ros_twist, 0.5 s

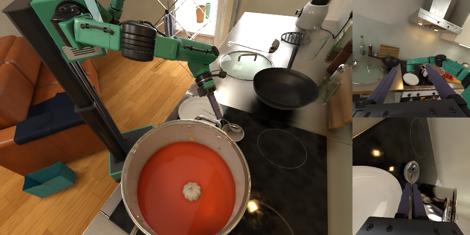R 494 -455 66, 10 -80 -59, -10 -60 80, 7. L 333 68 427, 47 -87 -13, -80 -48 37, 80. Camera 248 -823 575, 13 63 -77, 96 -28 -7

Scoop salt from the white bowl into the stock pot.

right_twist: {linear: {x: -0.018, y: -0.008, z: -0.018}, angular: {x: 0.30, y: -0.57, z: -0.08}}
right_gripper: {position: 0.000}
left_twist: {linear: {x: 0.000, y: 0.000, z: 0.000}, angular: {x: 0.00, y: 0.00, z: 0.00}}
left_gripper: {position: 0.080}
